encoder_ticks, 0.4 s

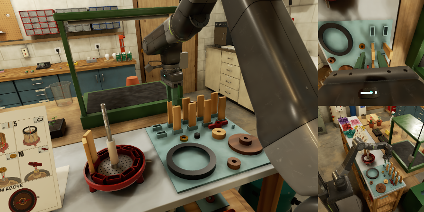R joints -9 45 62 0 73 -85, 665 34 173, 0 1 -100, 100 8 0, 34. Torso joints 514. Base. Camera -14 273 471, 88 -24 -41, -29 -96 -7
1942,2565,2750,2052,2876,1076,34,514,0,0,2048

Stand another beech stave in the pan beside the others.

1964,2576,2734,2049,2881,1097,34,514,0,0,2048
